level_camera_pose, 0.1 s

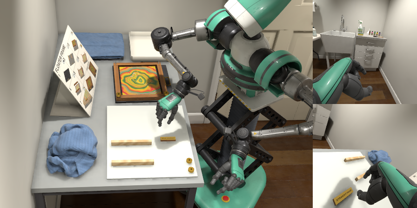R 119 1194 1340, -15 97 -17, -77 -22 -60, 23, tips 15 21 124, 15 73 125, 6 44 74, -10 40 66, -22 39 59. L 300 1148 953, -67 66 -34, -29 19 94, 23, tips 15 -21 124, 15 -74 126, 6 -43 74, -10 -40 66, -21 -39 60. Base. Camera 1300, 4 63 78, 100 -7 0
R530799585485597483423478440023t500500500i500500500m500500500r500500500l500500500 L575787488433566466471519594023t500500500i500500500m500500500r500500500l500500500 B500500500

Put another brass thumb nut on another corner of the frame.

R538799575488598486432482428023l501500499 Lm500500499l500500499
